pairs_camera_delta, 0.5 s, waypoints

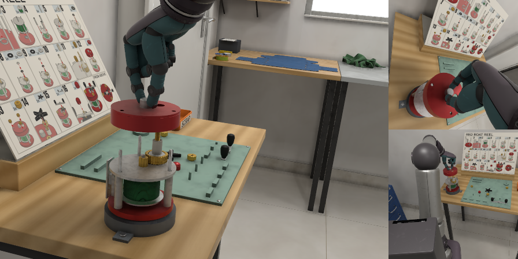R -69 -48 641, -5 94 33, -63 -29 72, 5, tips 15 32 124, 16 59 125, 6 45 63, -11 42 56, -22 42 51. Base. Camera 339, 8 -95 -29

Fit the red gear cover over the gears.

position x=-1 y=+15 z=+5 rotation rx=+0.3 ry=-0.1 rz=+0.5 grip=-5 thumb thumb_x=+1 thumb_y=+14 thumb_z=-5 index index_x=+2 index_y=-15 index_z=-5 middle middle_x=+0 middle_y=+0 middle_z=+0 ring ring_x=+0 ring_y=+0 ring_z=+0 little little_x=+1 little_y=-1 little_z=+0 | base forward=+0 left=+0 turn_left=+0.0
